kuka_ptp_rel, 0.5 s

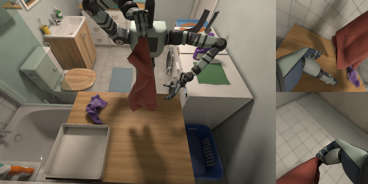R joints 157 29 74 93 45 8 -34, 531 -31 1557, 72 29 -63, 57 25 78, 0, tips 6 39 102, 17 38 104, 2 48 108, -11 38 103. L joints 112 73 29 127 -12 0 -8, 425 137 1056, -1 -98 -22, -92 -8 38, 81, tips 13 10 103, 18 -89 104, 3 -89 105, -11 -90 102. Torso joints 839. Base. Camera 983 -41 1821, -58 -2 -81, -4 100 0

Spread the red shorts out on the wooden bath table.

R: PTP_REL {A1 1.15, A2 -2.19, A3 0.00, A4 -5.77, A5 0.35, A6 -3.89, A7 -1.69}
L: PTP_REL {A1 -13.84, A2 -6.25, A3 2.97, A4 -3.29, A5 -14.71, A6 -0.40, A7 11.19}
